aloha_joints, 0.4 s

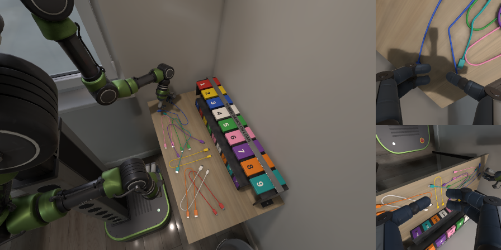R joints -4 -46 136 -9 -79 -77, 231 -156 176, 24 53 -81, 0 84 54, 25, tips 0 -22 130, 12 21 130, -12 21 130. L joints 23 -2 87 12 -113 18, 394 331 45, 15 7 -99, -75 -64 -16, 25, tips 0 22 129, 12 -21 131, -12 -21 131. Torso joints 782. Base. Camera 260 -436 910, 20 54 -82, 95 -33 1
[0.399, -0.040, 1.514, 0.204, -1.972, 0.316, 0.20, 0.000, 0.022, 0.129, 0.012, -0.021, 0.131, -0.012, -0.021, 0.131, -0.066, -0.811, 2.370, -0.151, -1.380, -1.343, 0.20, 0.000, -0.022, 0.130, 0.012, 0.021, 0.130, -0.012, 0.021, 0.130, 0.782, 0.000, 0.000, 0.000]

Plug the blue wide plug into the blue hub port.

[0.485, -0.075, 1.548, 0.217, -1.970, 0.342, 0.20, 0.000, 0.022, 0.129, 0.012, -0.021, 0.131, -0.012, -0.021, 0.131, -0.066, -0.810, 2.370, -0.151, -1.381, -1.343, 0.20, 0.000, -0.022, 0.130, 0.012, 0.021, 0.130, -0.012, 0.021, 0.130, 0.782, 0.000, 0.000, 0.000]
